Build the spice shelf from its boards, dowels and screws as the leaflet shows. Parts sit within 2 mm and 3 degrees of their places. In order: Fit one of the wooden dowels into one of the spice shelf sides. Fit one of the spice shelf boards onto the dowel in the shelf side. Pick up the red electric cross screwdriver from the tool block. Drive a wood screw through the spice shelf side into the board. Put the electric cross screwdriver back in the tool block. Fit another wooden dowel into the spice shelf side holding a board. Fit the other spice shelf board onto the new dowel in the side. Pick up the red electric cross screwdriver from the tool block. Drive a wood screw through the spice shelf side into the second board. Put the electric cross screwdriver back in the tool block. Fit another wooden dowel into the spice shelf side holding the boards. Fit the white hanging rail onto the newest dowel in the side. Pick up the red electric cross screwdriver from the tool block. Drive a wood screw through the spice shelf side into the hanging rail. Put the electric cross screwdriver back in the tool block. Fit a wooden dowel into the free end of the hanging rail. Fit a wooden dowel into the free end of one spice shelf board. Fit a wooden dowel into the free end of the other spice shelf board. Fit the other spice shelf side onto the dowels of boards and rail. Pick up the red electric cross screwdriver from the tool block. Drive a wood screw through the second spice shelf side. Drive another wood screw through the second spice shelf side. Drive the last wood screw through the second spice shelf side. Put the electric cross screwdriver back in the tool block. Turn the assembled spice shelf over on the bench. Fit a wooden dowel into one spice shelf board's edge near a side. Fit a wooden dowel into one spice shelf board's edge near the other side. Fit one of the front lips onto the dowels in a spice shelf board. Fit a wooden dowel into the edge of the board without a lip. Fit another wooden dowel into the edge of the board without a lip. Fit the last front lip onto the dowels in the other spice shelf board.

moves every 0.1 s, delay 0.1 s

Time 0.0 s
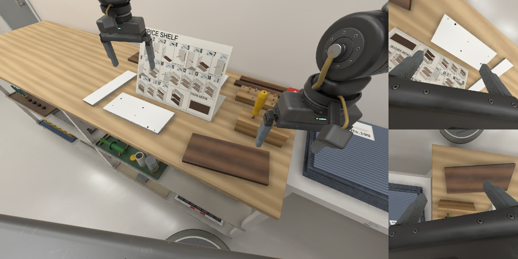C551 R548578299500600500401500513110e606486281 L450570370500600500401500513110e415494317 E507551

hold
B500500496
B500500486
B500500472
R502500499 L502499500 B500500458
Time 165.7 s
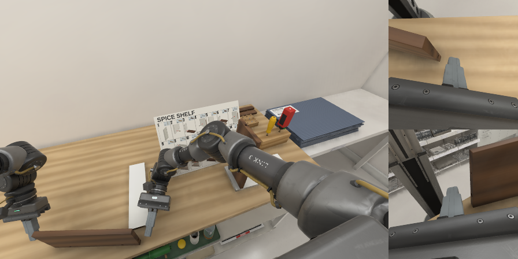C542 R462659294483526405401496516000e522589333 L369659298512581443401512495000e376563291 E484542

E616500
E592500
E557500
hold
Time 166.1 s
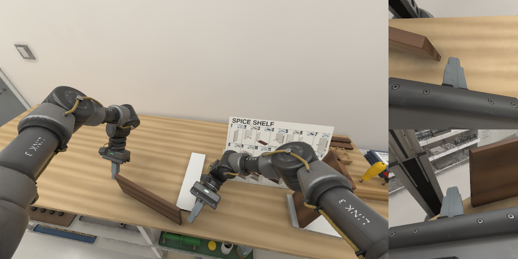C542 R498659303440526425421496562000e569589308 L418659351484581444411512543000e421563341 E513542

hold
hold
hold
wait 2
R500491498
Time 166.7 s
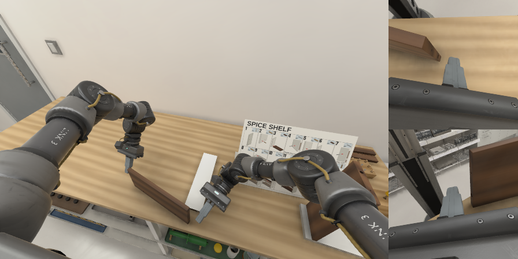C542 R500659303437526427424496564000e572589305 L422659354482581445412512546000e425563344 E515542

R499481495
R499467492
R498455489
R497447486
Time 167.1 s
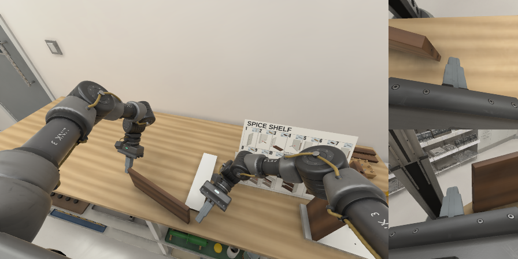C542 R500649300437526427424496565000e580581307 L422659354482581445412512546000e425563344 E515542

R497445484
R497447483
R496448483
R495449481
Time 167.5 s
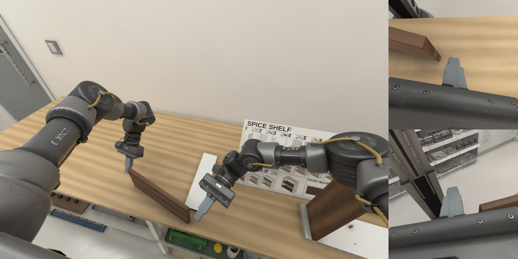C542 R498630295437527427424496565000e589573306 L422659354482581445412512546000e425563344 E515542

R495452480
R496462483
R498475488
R499488494
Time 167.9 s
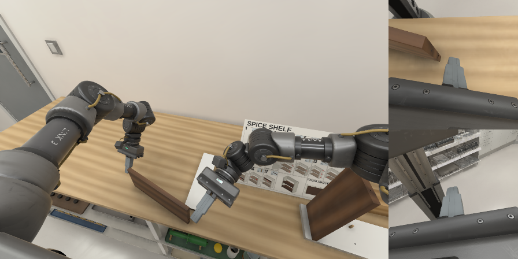C542 R496610287437527427424496565000e598566305 L422659354482581445412512546000e425563344 E515542

hold
hold
hold
hold
